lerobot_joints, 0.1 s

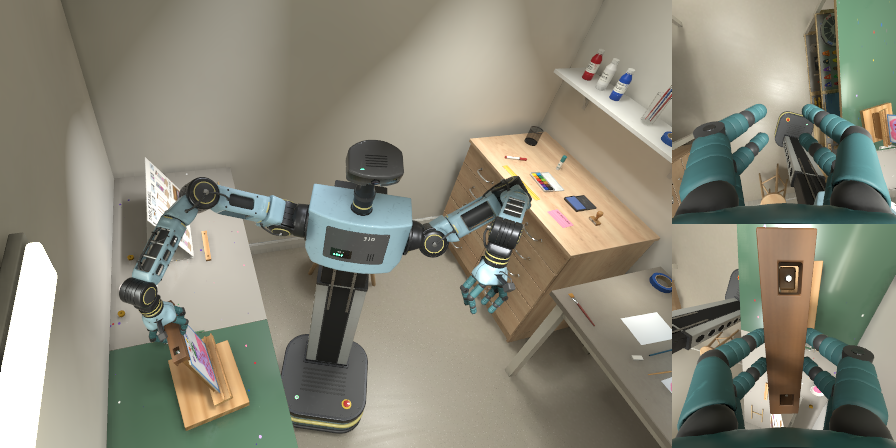R joints -24 124 -4 81 139 -78 44, 409 -495 408, -14 21 -97, 52 -82 -25, 33, tips 19 -23 130, 19 26 131, -19 25 131, -19 -24 130. L joints 32 131 4 119 -45 87 -51, 340 336 646, 31 0 -95, 26 -96 9, 36, tips 19 26 131, 19 -26 131, -19 -26 131, -19 26 131. Torso joints 886. Base. Camera 1074 -96 1589, -71 2 -70, -9 99 12
{"right_j1.pos": -24.4, "right_j2.pos": 124.0, "right_j3.pos": -4.0, "right_j4.pos": 80.6, "right_j5.pos": 139.1, "right_j6.pos": -78.3, "right_j7.pos": 43.9, "right_grip.pos": 29, "right_thumb_x.pos": 18.7, "right_thumb_y.pos": -23.3, "right_thumb_z.pos": 130.2, "right_index_x.pos": 18.6, "right_index_y.pos": 25.8, "right_index_z.pos": 130.9, "right_middle_x.pos": -18.6, "right_middle_y.pos": 25.2, "right_middle_z.pos": 131.0, "right_ring_x.pos": -18.6, "right_ring_y.pos": -24.1, "right_ring_z.pos": 130.4, "left_j1.pos": 32.1, "left_j2.pos": 131.1, "left_j3.pos": 3.9, "left_j4.pos": 118.8, "left_j5.pos": -45.4, "left_j6.pos": 86.9, "left_j7.pos": -50.6, "left_grip.pos": 32, "left_thumb_x.pos": 18.7, "left_thumb_y.pos": 26.1, "left_thumb_z.pos": 130.8, "left_index_x.pos": 18.6, "left_index_y.pos": -25.7, "left_index_z.pos": 130.5, "left_middle_x.pos": -18.6, "left_middle_y.pos": -25.7, "left_middle_z.pos": 131.5, "left_ring_x.pos": -18.6, "left_ring_y.pos": 25.6, "left_ring_z.pos": 131.3, "t1.pos": 886.1, "forward.pos": 0.0, "left.pos": 0.0, "turn_left.pos": 0.0}

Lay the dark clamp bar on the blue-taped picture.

{"right_j1.pos": -24.9, "right_j2.pos": 123.7, "right_j3.pos": -3.9, "right_j4.pos": 81.1, "right_j5.pos": 138.9, "right_j6.pos": -77.4, "right_j7.pos": 44.2, "right_grip.pos": 16, "right_thumb_x.pos": 18.5, "right_thumb_y.pos": 3.6, "right_thumb_z.pos": 118.2, "right_index_x.pos": 18.6, "right_index_y.pos": -16.8, "right_index_z.pos": 107.1, "right_middle_x.pos": -18.6, "right_middle_y.pos": -15.9, "right_middle_z.pos": 108.0, "right_ring_x.pos": -18.6, "right_ring_y.pos": 15.4, "right_ring_z.pos": 108.6, "left_j1.pos": 32.1, "left_j2.pos": 131.1, "left_j3.pos": 3.8, "left_j4.pos": 118.8, "left_j5.pos": -45.4, "left_j6.pos": 86.9, "left_j7.pos": -50.6, "left_grip.pos": 32, "left_thumb_x.pos": 18.7, "left_thumb_y.pos": 26.3, "left_thumb_z.pos": 130.7, "left_index_x.pos": 18.6, "left_index_y.pos": -26.8, "left_index_z.pos": 130.5, "left_middle_x.pos": -18.6, "left_middle_y.pos": -25.6, "left_middle_z.pos": 131.5, "left_ring_x.pos": -18.6, "left_ring_y.pos": 25.6, "left_ring_z.pos": 131.3, "t1.pos": 886.1, "forward.pos": -0.1, "left.pos": 0.0, "turn_left.pos": 0.0}
